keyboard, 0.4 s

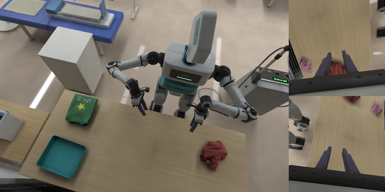R 30 1100 439, 35 88 -34, -26 -26 -93, 40. L 357 1114 327, -10 94 -33, 25 34 91, 39. Base. Camera 2100, 2 89 46, 100 -2 0

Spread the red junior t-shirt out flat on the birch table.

L> d3 f5 s4 k1 l1 B 0 0 0.1
